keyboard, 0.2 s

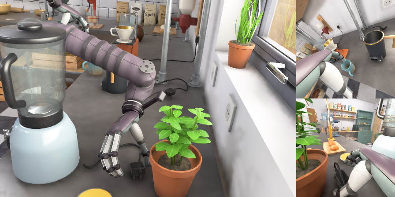R -7 451 519, 29 77 -57, -72 -21 -66, 84, tips 15 -8 140, 21 92 141, 4 91 141, -12 92 136, -28 94 121. L -321 277 1152, 0 100 0, -77 0 -64, 114, tips 15 24 137, 21 -109 141, 4 -109 141, -13 -110 136, -28 -111 118. Camera 1390, 3 44 90, 100 -7 0

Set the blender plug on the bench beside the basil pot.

R> r4 w1
